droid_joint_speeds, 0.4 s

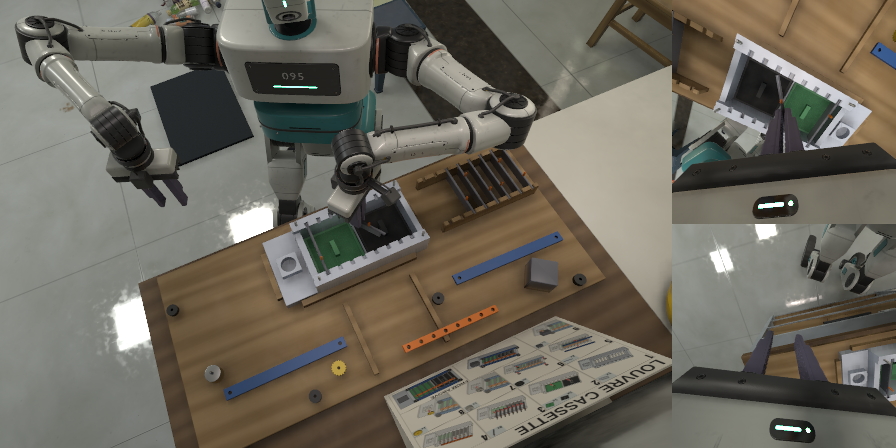R joints 137 56 -122 114 -65 88 -137, 391 -269 151, 0 0 -100, -13 99 0, 40. L joints 104 40 -86 109 105 -99 -45, 405 157 135, -2 0 -100, 90 -43 -2, 4. Torso joints 296. Base. Camera 843 216 1006, -43 -11 -89, -10 99 -7

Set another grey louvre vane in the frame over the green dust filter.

[0.00, 0.00, 0.00, 0.00, 0.00, 0.00, 0.01, 0.69, -0.20, -0.48, 0.04, -0.41, -0.22, 0.04, -1.27, 1.00, 0.001, 0.000, 0.000, 0.000]
